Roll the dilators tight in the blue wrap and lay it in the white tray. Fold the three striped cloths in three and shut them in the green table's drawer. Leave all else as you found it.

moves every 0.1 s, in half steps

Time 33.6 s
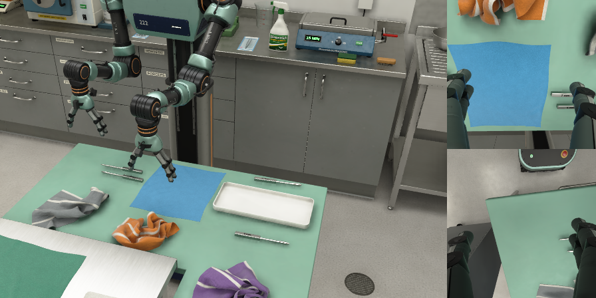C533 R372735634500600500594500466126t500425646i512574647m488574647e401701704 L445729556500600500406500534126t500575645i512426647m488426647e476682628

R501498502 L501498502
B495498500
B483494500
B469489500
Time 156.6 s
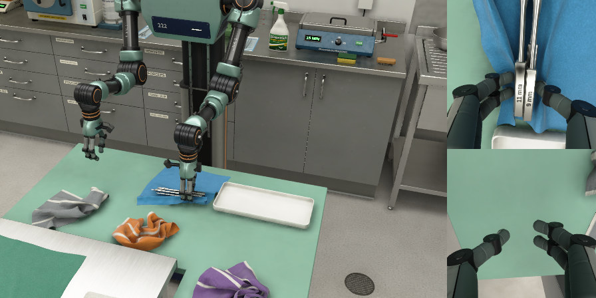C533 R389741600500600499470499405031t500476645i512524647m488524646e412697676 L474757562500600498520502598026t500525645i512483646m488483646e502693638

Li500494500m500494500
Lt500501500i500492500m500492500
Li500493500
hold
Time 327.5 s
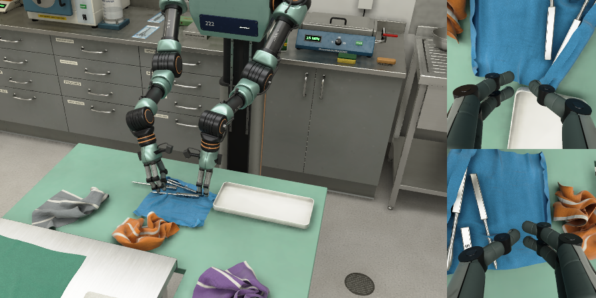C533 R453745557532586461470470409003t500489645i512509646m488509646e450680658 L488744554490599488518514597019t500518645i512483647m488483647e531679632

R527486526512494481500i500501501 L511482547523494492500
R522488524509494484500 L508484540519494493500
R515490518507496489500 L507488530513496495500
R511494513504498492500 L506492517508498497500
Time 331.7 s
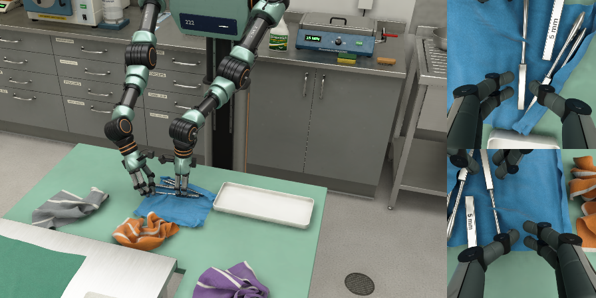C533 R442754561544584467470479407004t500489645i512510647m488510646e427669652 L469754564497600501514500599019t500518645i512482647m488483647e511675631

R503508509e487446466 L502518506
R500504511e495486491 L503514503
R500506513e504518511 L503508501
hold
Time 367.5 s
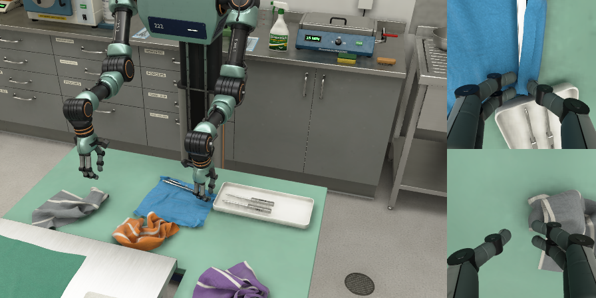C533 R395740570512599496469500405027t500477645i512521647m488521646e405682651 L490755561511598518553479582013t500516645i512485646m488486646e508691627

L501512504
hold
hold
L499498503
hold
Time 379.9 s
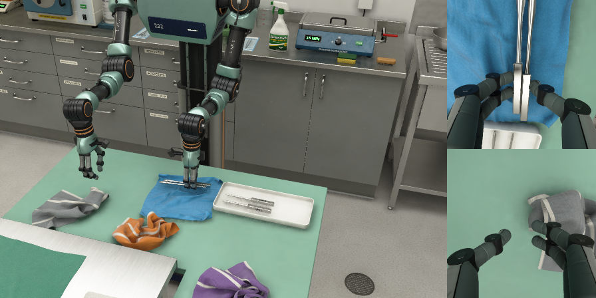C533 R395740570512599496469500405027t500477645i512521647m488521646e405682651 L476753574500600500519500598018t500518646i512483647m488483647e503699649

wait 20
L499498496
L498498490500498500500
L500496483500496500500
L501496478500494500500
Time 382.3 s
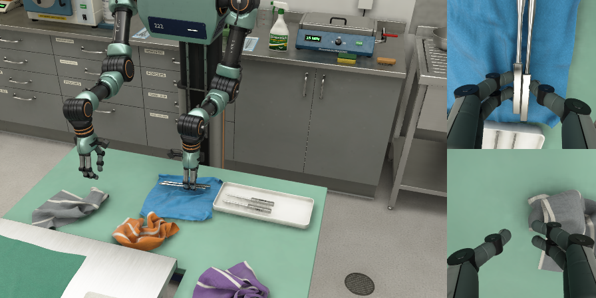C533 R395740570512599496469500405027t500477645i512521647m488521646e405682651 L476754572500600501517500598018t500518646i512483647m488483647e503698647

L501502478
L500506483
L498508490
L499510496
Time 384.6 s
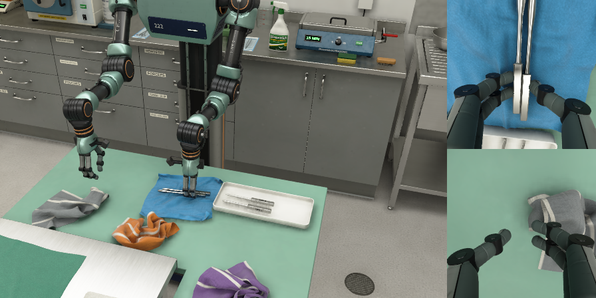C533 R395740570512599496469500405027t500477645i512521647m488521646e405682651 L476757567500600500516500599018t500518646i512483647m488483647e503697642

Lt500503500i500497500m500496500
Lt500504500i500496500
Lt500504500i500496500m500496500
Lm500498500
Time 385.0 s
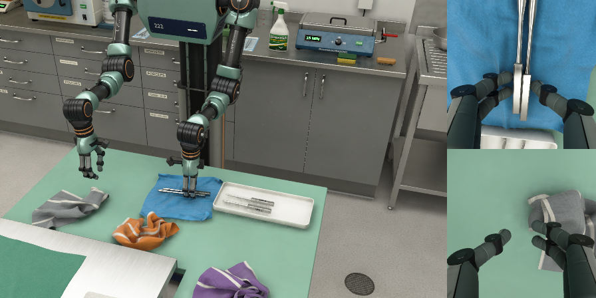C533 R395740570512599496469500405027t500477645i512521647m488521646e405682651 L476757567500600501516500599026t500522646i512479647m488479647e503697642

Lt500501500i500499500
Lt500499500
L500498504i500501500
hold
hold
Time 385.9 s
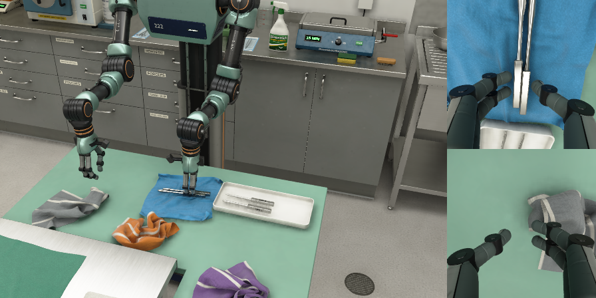C533 R395740570512599496469500405027t500477645i512521647m488521646e405682651 L476754567500600499515501599026t500522646i512479647m488479647e503697643

L503466501
L503478501
hold
hold
hold
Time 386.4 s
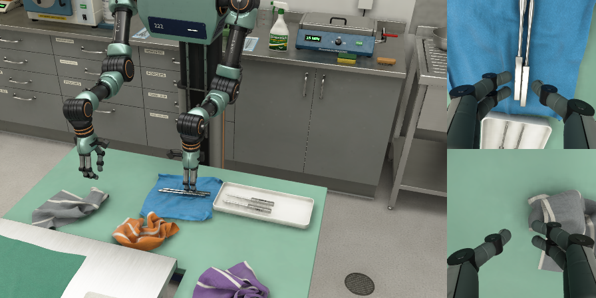C533 R395740570512599496469500405027t500477645i512521647m488521646e405682651 L477750567500600499515500599026t500522646i512479647m488479647e503697643

L504496500t500508500i500492500m500493500
L513492500500502500500t500516500i500484500m500484500
L528486494500504500500t500516500i500484500
L541482491500504500500
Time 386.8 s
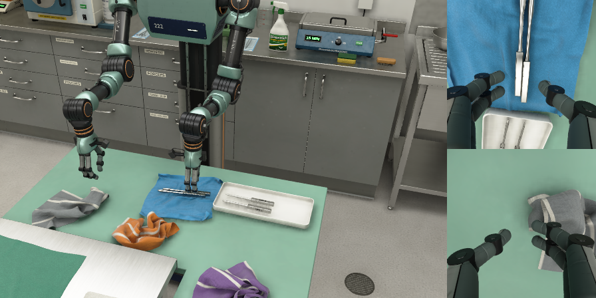C533 R395740570512599496469500405027t500477645i512521647m488521646e405682651 L479749566500600500516500599050t500534646i512467647m488467647e505697642

L557476487500504500500
L569474485500506500500m500498500
L575476483500508500500
L577482482502508499500
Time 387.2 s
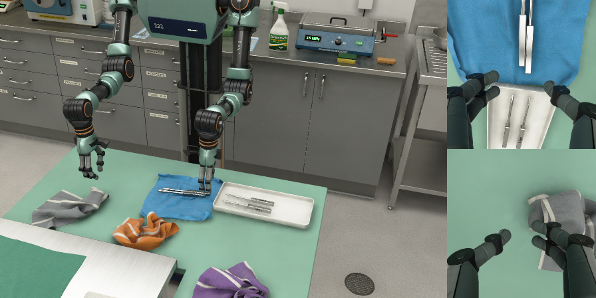C533 R395740570512599496469500405027t500477645i512521647m488521646e405682651 L491745563500600499520501598059t500539646i512463647m488463647e517697639

L580486481502508499500
L578492480501506502500
L580498481500506500500
L578500482500506500500
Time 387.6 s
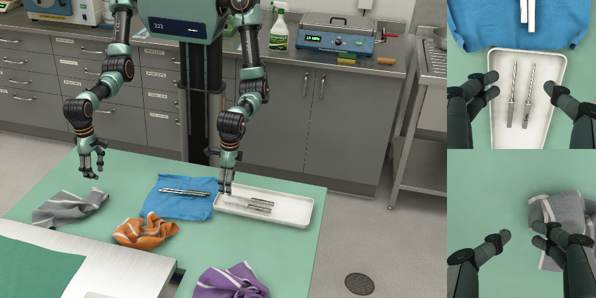C533 R395740570512599496469500405027t500477645i512521647m488521646e405682651 L510743558500600500525500597059t500539646i512462647m488463647e532694634

L578502482500506500500
L574504481500506500500
L563506485500506500500
L550506490
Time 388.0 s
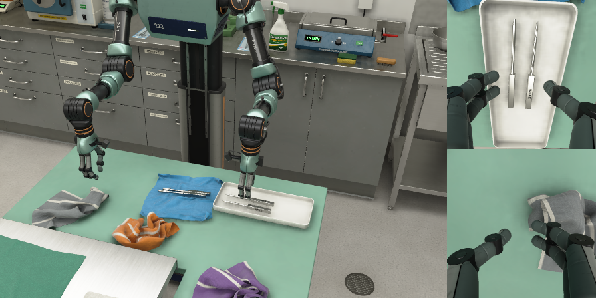C533 R395740570512599496469500405027t500477645i512521647m488521646e405682651 L525744554500600501530499595059t500539646i512462647m488463647e543690632

L530504495497502499500
L518502497
L508500499
L501498502500500500500
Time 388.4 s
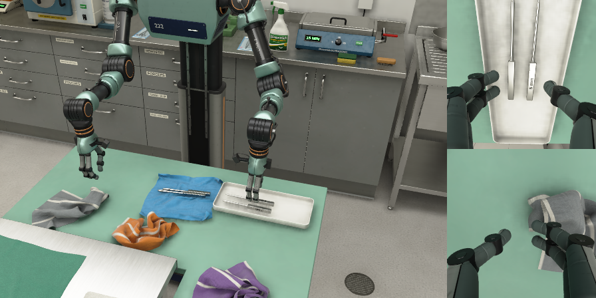C533 R395740570512599496469500405027t500477645i512521647m488521646e405682651 L530745553500600500531500595059t500539646i512462647m488463647e546689631

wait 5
L497498503
hold
hold
hold
L501500504
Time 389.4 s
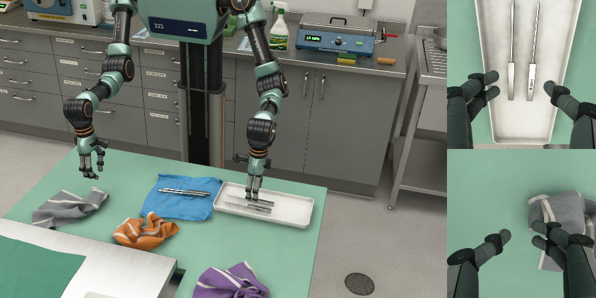C533 R395740570512599496469500405027t500477645i512521647m488521646e405682651 L530745553500600500531500595059t500539646i512462647m488463647e546689631

L501506504
L503514503
L503522501
L503526501500502500500
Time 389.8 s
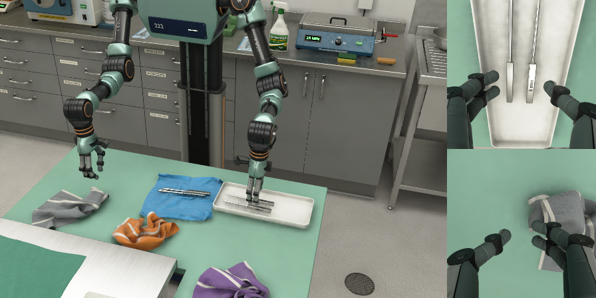C533 R395740570512599496469500405027t500477645i512521647m488521646e405682651 L531749553500600500531500595059t500539646i512462647m488463647e545689631

L503526501
L501524502
L499524503
L499518503
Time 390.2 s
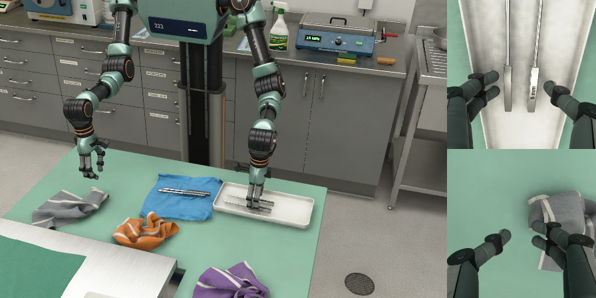C533 R395740570512599496469500405027t500477645i512521647m488521646e405682651 L531755553500600501531499595059t500539646i512462647m488463647e544690631

L499510503
hold
hold
hold
Lt500495500i500505500m500505500
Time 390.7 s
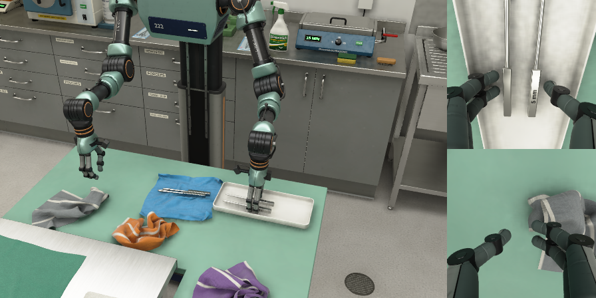C533 R395740570512599496469500405027t500477645i512521647m488521646e405682651 L531756553500600501531500595059t500539646i512462647m488463647e543690631

hold
Lt500495500i500505500m500505500
Lt500495500i500505500m500506500
Lt500494500i500505500m500506500
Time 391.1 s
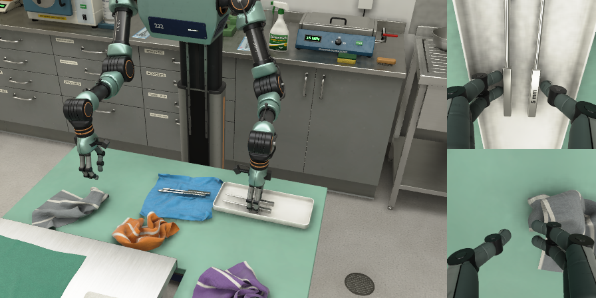C533 R395740570512599496469500405027t500477645i512521647m488521646e405682651 L531756553500600500531500595049t500534646i512467647m488468647e543690631

Lt500494500i500505500m500506500
Lt500494500i500506500m500506500
Lt500494500i500506500m500506500
Lt500494500i500506500m500506500
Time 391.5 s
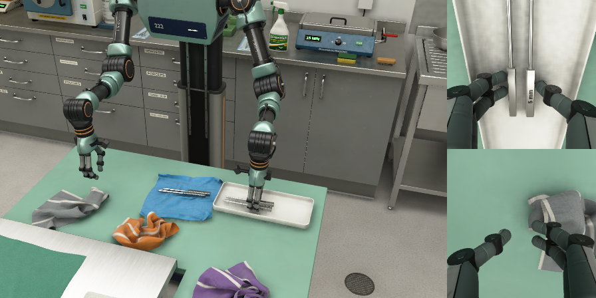C533 R395740570512599496469500405027t500477645i512521647m488521646e405682651 L531756553500600501531500595038t500528646i512473647m488474647e543690631

Lt500494500i500506500m500506500
Lt500494500i500506500m500506500
Lt500494499i500506499m500506499
Lt500496499i500506499m500506499
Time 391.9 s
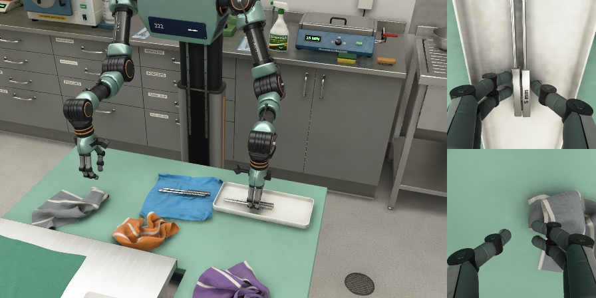C533 R395740570512599496469500405027t500477645i512521647m488521646e405682651 L531756553500600501531500595023t500520646i512479647m488481647e543690631

Lt500499500i500501500m500503500
Lt500493497i500505498m500505498
Lt500484494i500510496m500510496
Lt500476489i500517493m500516493
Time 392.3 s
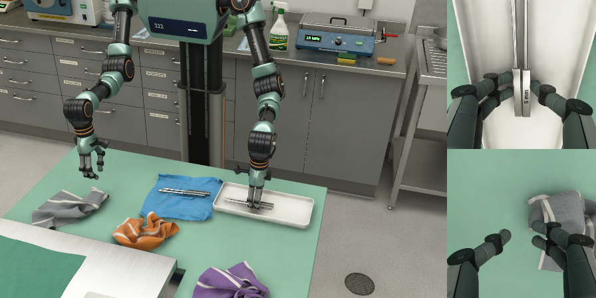C533 R395740570512599496469500405027t500477645i512521647m488521646e405682651 L531756553500600501531500595022t500520646i512481647m488482647e543690631

Lt500476489i500518493m500518493
Lm500518493
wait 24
Lm500518492
hold
hold
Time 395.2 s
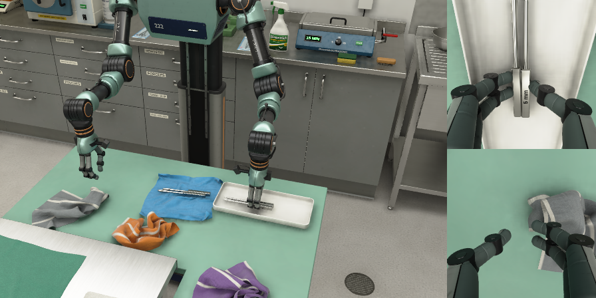C533 R395740570512599496469500405027t500477645i512521647m488521646e405682651 L531757553500600501531500595019t500518645i512481646m488483646e543690631

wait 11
Lt500478490
hold
hold
hold
hold
hold
hold
hold
hold
hold
L499492503
L499490503
L499488503
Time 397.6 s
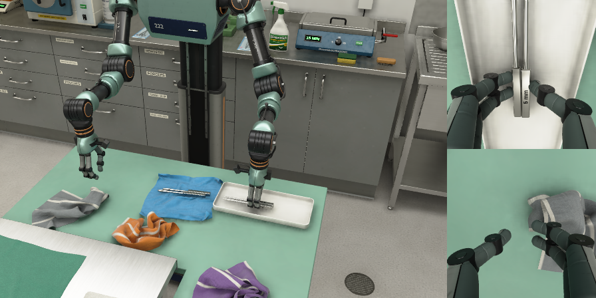C533 R395740570512599496469500405027t500477645i512521647m488521646e405682651 L531756553500600501531500595019t500518645i512481646m488483646e543690631

L499488503
L499488503
L499488503
hold
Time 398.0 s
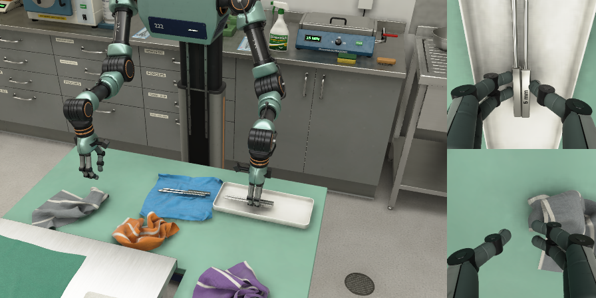C533 R395740570512599496469500405027t500477645i512521647m488521646e405682651 L531754553500600500531500595019t500518645i512481646m488483646e544690631

hold
hold
L499490503
L495482504
L489472506497500499500
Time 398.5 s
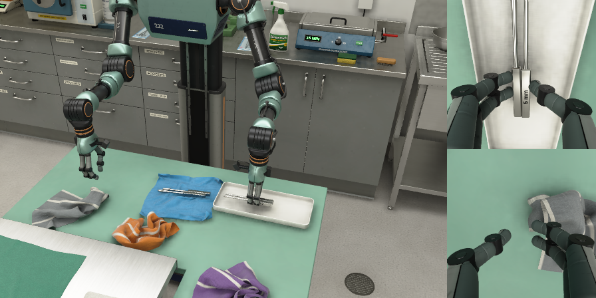C533 R395740570512599496469500405027t500477645i512521647m488521646e405682651 L531753553500600500531500595019t500518645i512481646m488483646e544690631

L484468508
L474470510500498500500i500518493
L462480512500496500500
L446484516500494500500
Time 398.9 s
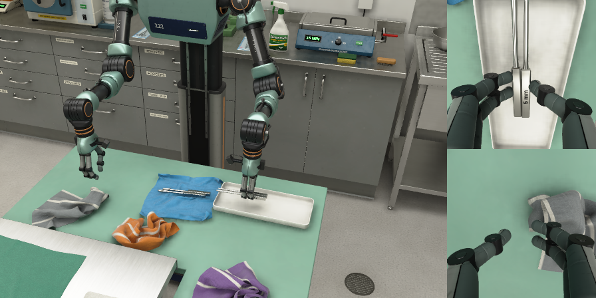C533 R395740570512599496469500405027t500477645i512521647m488521646e405682651 L524747555500600499530500595019t500518645i512481646m488483646e542691633

L435488520500494500500
L423490522500494500500
L421492523500494500500
L421492523500494500500
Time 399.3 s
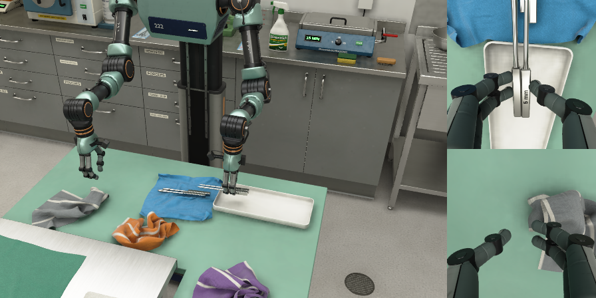C533 R395740570512599496469500405027t500477645i512521647m488521646e405682651 L508746559500600500525500597019t500518645i512481646m488483646e532695635

L423494522500494500500
L423498522500494500500
L422498525500494500500
L425500523500492500500
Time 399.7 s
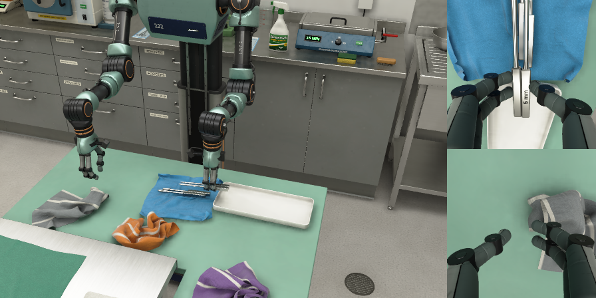C533 R395740570512599496469500405027t500477645i512521647m488521646e405682651 L492746563500600500521500598019t500518645i512481646m488483646e518697638

L429502522500492500500
L435504520500494500500
L446506516500494500500
L462512512
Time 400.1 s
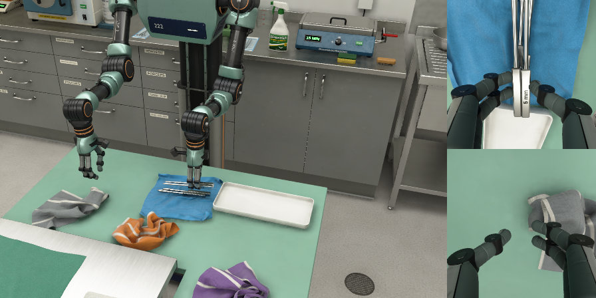C533 R395740570512599496469500405027t500477645i512521647m488521646e405682651 L480747566501600500516500599019t500518645i512481646m488483646e506697642

L474520510
L485518506
L491512505
L497504503498500501500
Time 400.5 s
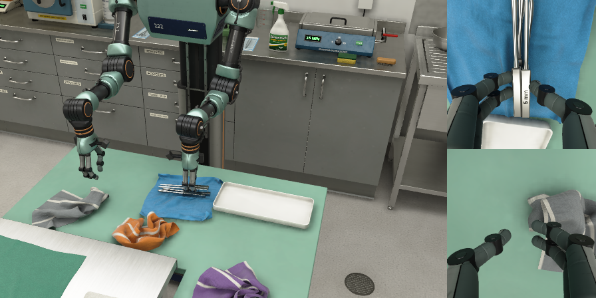C533 R395740570512599496469500405027t500477645i512521647m488521646e405682651 L476751567500600500516500599019t500518645i512481646m488483646e503697643

hold
hold
hold
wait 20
L501500502
